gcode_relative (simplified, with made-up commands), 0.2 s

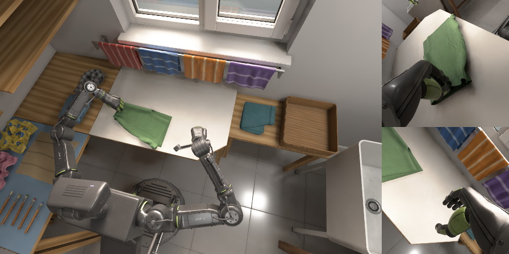R 448 -292 936, 1 1 -100, 94 34 1, 50, tips 15 14 124, 21 79 125, 4 79 125, -12 80 122, -27 82 109. L 563 263 831, 0 1 -100, 8 100 1, 0, tips 13 -43 124, 22 -54 126, 4 -55 125, -13 -54 123, -29 -56 110. Base. Camera 138 -409 1887, 36 16 -92, 25 -97 -7

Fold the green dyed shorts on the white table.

T1 G91 G1 X0.0 Y0.0 Z0.0 A0.0 B0.0 C0.0 S50.1
T2 G91 G1 X0.0 Y0.0 Z0.0 A0.0 B0.0 C0.0 S42.0
T2 M100 (thumb) -1.6 28.1 3.1
T2 M100 (index) -0.4 -15.2 0.1
T2 M100 (middle) -0.1 -8.4 1.0
T2 M100 (ring) -0.2 -10.2 -0.8
T2 M100 (little) 2.1 -12.1 -1.8
